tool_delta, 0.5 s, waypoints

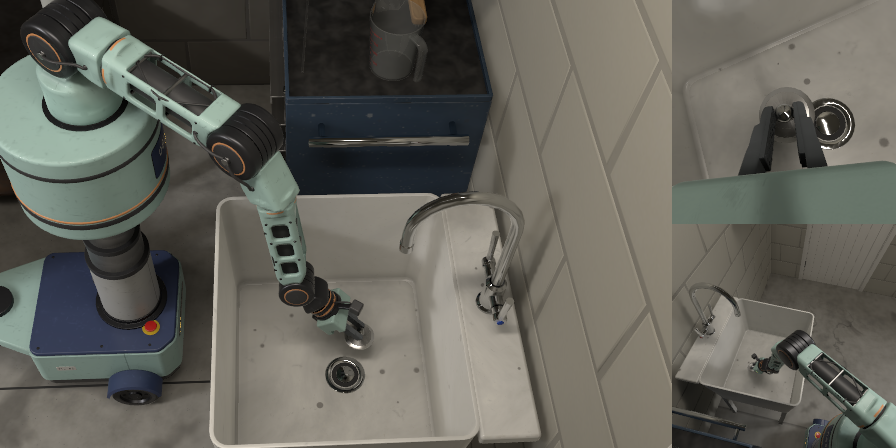R 132 1651 880, 65 75 -10, -15 0 -99, 19. Camera 1738, 4 81 58, 100 -4 0

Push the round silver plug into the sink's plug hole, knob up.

R454563524500500500481
